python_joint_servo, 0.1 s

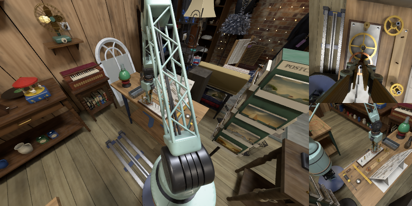R joints 35 45 114 0 21 -35, 603 -401 863, 0 0 -100, 0 -100 0, 12. Torso joints 165. Base. Camera 35 150 1598, 48 -53 -70, -74 -67 0
arm.servo_j([0.609, 0.780, 1.995, -0.005, 0.368, -0.603])
arm.gripper.move(0.012)
torso.move(0.165)
base.move(0.000, 0.000, 0.000)

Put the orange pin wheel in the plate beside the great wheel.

arm.gripper.move(0.030)
